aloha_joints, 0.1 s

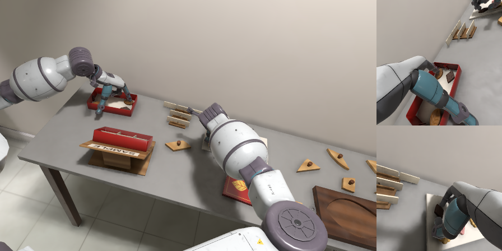R joints 129 42 -104 93 54 -61 72, 902 -186 19, 3 0 -100, 99 -12 3, 22, tips 24 28 133, 25 87 135, 9 54 93. L joints 79 50 -34 108 56 -81 19, 773 279 35, -5 2 -100, -94 32 6, 106, tips 69 40 133, 33 -130 154, 8 -44 91. Torso joints 288. Base. Camera 192 -356 802, 64 27 -72, 52 -84 14
[1.387, 0.873, -0.592, 1.884, 0.973, -1.420, 0.324, 0.89, 0.069, 0.040, 0.133, 0.033, -0.130, 0.154, 0.008, -0.044, 0.091, 2.245, 0.732, -1.808, 1.626, 0.943, -1.061, 1.248, 0.18, 0.024, 0.028, 0.133, 0.025, 0.087, 0.135, 0.009, 0.054, 0.093, 0.288, 0.000, 0.000, 0.000]

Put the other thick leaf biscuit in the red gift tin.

[1.396, 0.873, -0.591, 1.884, 0.981, -1.429, 0.321, 0.89, 0.069, 0.039, 0.133, 0.033, -0.130, 0.154, 0.008, -0.044, 0.090, 2.235, 0.731, -1.807, 1.624, 0.933, -1.055, 1.254, 0.18, 0.024, 0.028, 0.133, 0.025, 0.087, 0.135, 0.009, 0.054, 0.093, 0.288, 0.000, 0.000, 0.000]
